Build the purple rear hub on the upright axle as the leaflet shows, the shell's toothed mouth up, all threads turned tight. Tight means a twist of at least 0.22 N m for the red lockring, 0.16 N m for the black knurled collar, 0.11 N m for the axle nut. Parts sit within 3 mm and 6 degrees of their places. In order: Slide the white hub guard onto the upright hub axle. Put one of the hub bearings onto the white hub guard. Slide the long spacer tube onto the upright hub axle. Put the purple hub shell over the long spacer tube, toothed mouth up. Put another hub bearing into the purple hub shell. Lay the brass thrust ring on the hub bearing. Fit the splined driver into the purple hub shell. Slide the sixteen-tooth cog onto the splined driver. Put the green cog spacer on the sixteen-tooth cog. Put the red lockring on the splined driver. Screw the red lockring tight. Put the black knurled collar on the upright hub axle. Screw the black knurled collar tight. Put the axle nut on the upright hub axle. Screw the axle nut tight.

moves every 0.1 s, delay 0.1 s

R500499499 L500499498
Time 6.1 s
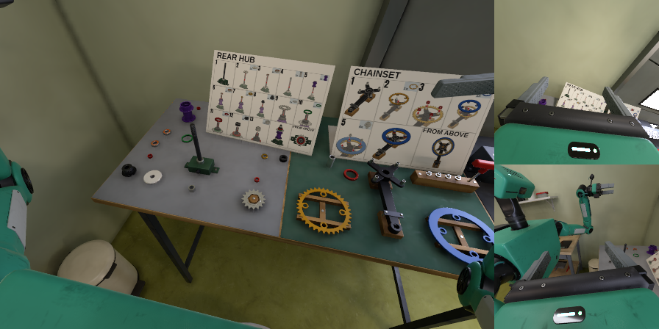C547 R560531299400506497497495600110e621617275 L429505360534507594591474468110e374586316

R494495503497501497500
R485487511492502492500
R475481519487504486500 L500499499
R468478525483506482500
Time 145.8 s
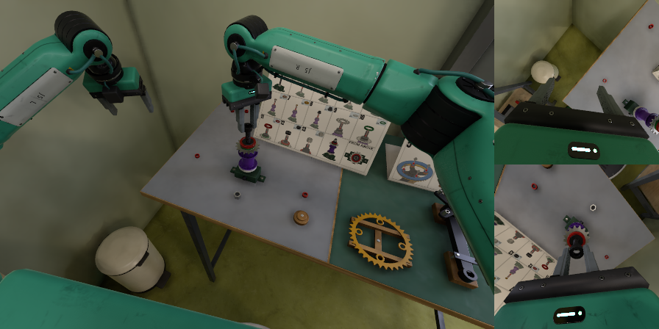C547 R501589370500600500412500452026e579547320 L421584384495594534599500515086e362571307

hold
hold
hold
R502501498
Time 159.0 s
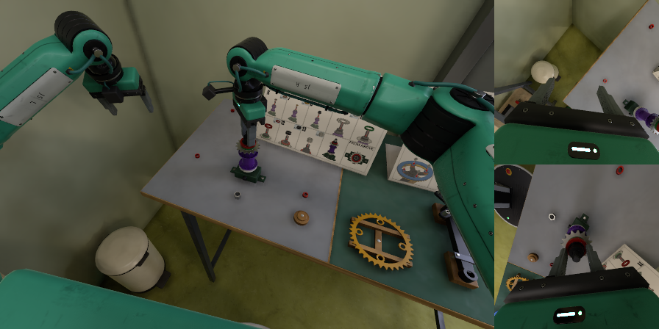C547 R502598370500600500456500590037e581551320 L421584384495594534599500515086e362571307

R501499498500441500500
R501499498500441500500
R501499499499441500500
R501499499499441500500
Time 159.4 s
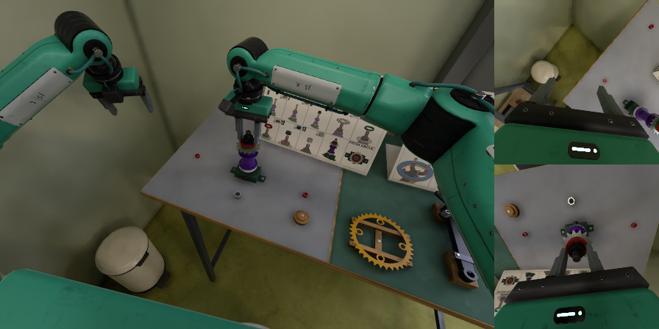C547 R502598370500600501403500525037e581551320 L421584384495594534599500515086e362571307

R501499499500449501463
R501499498500489500500
R501499498500532500500
R501499498500555500500
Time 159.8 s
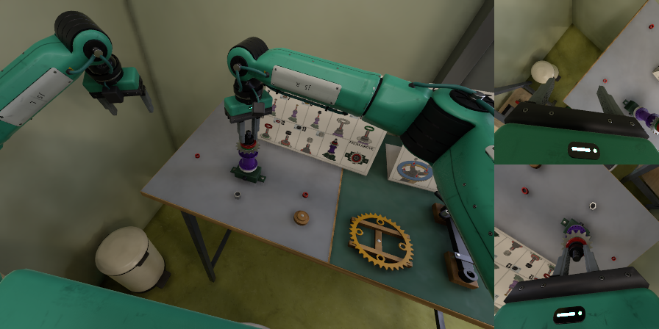C547 R502598370500600500406500467027e581551320 L421584384495594534599500515086e362571307

R501499498501560499500
R501499498501560499500
R501499498500559500500
R501499498500559500500
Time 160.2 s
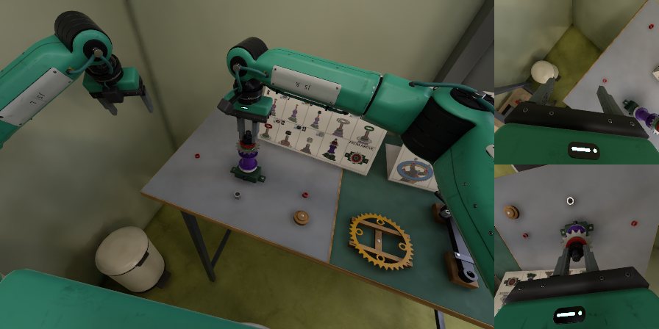C547 R502598370500600501412500548026e581551320 L421584384495594534599500515086e362571307

R501499498500559499500
R501499498500559499500
R500499499500559500500
R500499499500559500500
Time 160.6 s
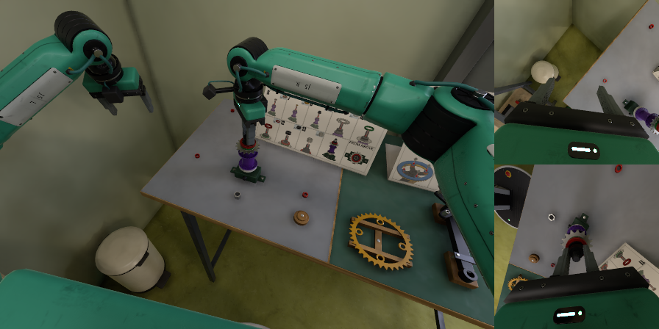C547 R502598370500600500480500598026e581550320 L421584384495594534599500515086e362571307

R500499499500559499500
R500499499501559499500
R500499499501560500500
R501499499501560500500
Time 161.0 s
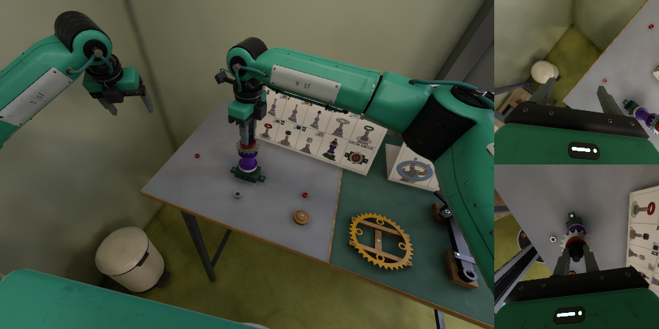C547 R502598370500600500561500579026e580550320 L421584384495594534599500515086e362571307

R501499499501559499500
R501499500501559499500
R501499500501560499500e496502501
R501499500501559499500
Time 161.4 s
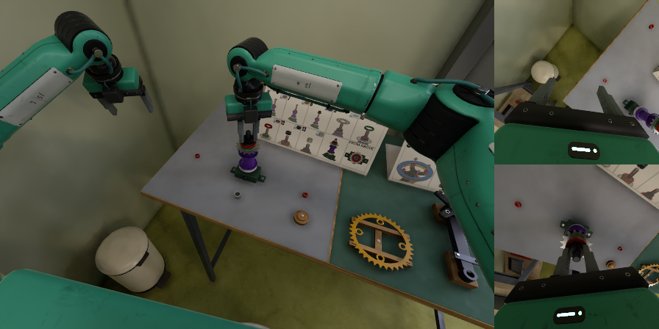C547 R502598370500600500600501503026e581549320 L421584384495594534599500515086e362571307

R501499500501559499500
R501499500500560499500
R502499499500559499500
R502499499500559499500
